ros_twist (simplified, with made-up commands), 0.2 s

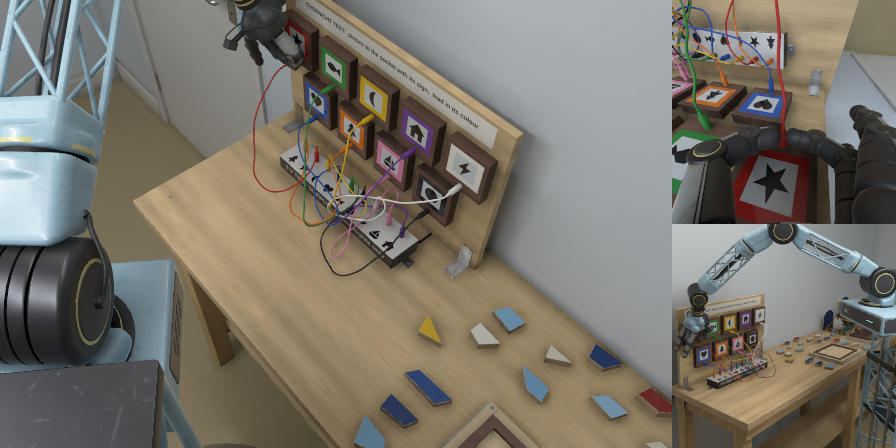R 846 -295 244, 0 -39 -92, 82 53 -22, 5, tips 0 -16 158, 30 95 177, 0 13 162, -30 95 177. Base. Camera -302 -284 1156, 60 -6 -80, -10 -99 0

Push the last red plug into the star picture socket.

twist: {linear: {x: 0.000, y: 0.000, z: 0.000}, angular: {x: 0.00, y: 0.00, z: 0.00}}
gripper: {position: 0.010}
thumb: {thumb_x: 0.000, thumb_y: -0.017, thumb_z: -0.001}
index: {index_x: 0.000, index_y: 0.005, index_z: -0.003}
middle: {middle_x: 0.000, middle_y: 0.016, middle_z: 0.001}
ring: {ring_x: 0.000, ring_y: 0.005, ring_z: -0.003}
cmd_vel: {linear: {x: 0.000, y: 0.000}, angular: {z: 0.00}}
